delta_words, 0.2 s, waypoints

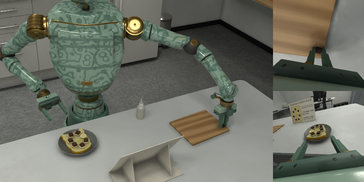R -333 1092 1407, 61 31 -73, -76 -1 -65, 80. L 520 1151 1464, 3 100 -8, 90 1 44, 20. Base. Camera 1176, 3 55 83, 100 -6 0

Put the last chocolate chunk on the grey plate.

R right 0 L down 1 close 3 B500500500
